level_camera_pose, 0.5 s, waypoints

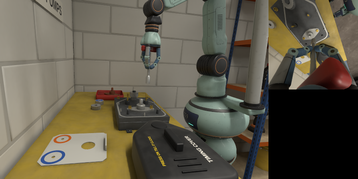R 70 35 710, -1 100 0, 65 1 -76, 6, tips 0 -10 145, 10 6 145, -10 6 145. Base. Camera 1161, 1 21 98, 100 -5 0
R517509427499600500565501424006t500500500i500500500m500500500 B500500500

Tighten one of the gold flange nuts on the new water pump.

R524533429500600500571500430003t500516490i480489485m520488485
